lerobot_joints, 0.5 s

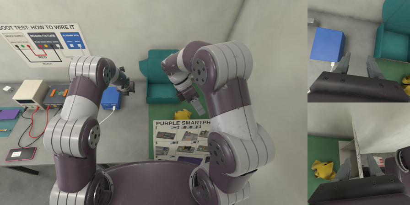R joints -14 17 25 93 155 -83 107, 347 -214 322, -43 -55 -72, -86 1 51, 49. L joints -9 39 23 85 151 -6 34, 597 119 164, 47 -2 -88, -5 -100 0, 50. Torso joints 779. Base. Head -3 54. Camera 17 -3 844, 58 -3 -81, -5 -100 0
{"right_j1.pos": -14.2, "right_j2.pos": 16.6, "right_j3.pos": 25.0, "right_j4.pos": 93.4, "right_j5.pos": 154.7, "right_j6.pos": -83.4, "right_j7.pos": 107.4, "right_grip.pos": 52, "left_j1.pos": -8.6, "left_j2.pos": 39.0, "left_j3.pos": 22.8, "left_j4.pos": 84.8, "left_j5.pos": 150.9, "left_j6.pos": -6.1, "left_j7.pos": 34.1, "left_grip.pos": 53, "t1.pos": 778.5, "forward.pos": 0.0, "left.pos": 0.0, "turn_left.pos": 0.0, "pan.pos": -2.9, "tilt.pos": 54.4}

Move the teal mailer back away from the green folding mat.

{"right_j1.pos": -14.2, "right_j2.pos": 17.8, "right_j3.pos": 22.0, "right_j4.pos": 95.3, "right_j5.pos": 154.7, "right_j6.pos": -83.3, "right_j7.pos": 107.5, "right_grip.pos": 52, "left_j1.pos": -17.5, "left_j2.pos": 52.9, "left_j3.pos": 30.0, "left_j4.pos": 51.4, "left_j5.pos": 141.0, "left_j6.pos": -14.7, "left_j7.pos": 50.9, "left_grip.pos": 53, "t1.pos": 776.0, "forward.pos": 0.0, "left.pos": 0.0, "turn_left.pos": 0.0, "pan.pos": -2.7, "tilt.pos": 54.4}
